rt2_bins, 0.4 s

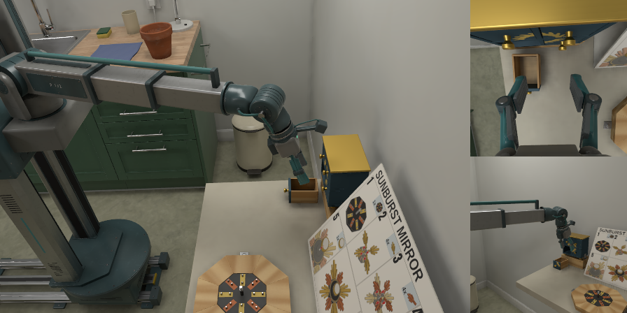R 888 -309 969, 37 -2 -93, -4 -100 0, 59. Camera 788 -1045 1619, -8 78 -62, 100 3 -9

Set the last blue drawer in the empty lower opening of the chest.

0 105 159 94 128 128 123 56
